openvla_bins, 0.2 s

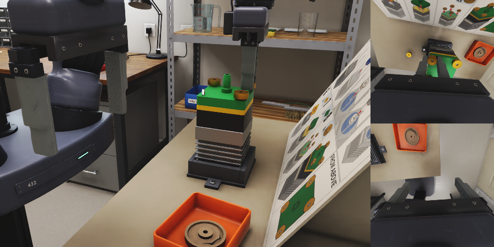R -105 -4 347, -1 93 37, -37 34 -86, 110. L 109 -74 563, 0 93 36, -29 35 -89, 22. Camera 301, 0 -93 -37

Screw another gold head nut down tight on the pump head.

128 128 128 128 128 128 254 128 128 128 128 212 161 1
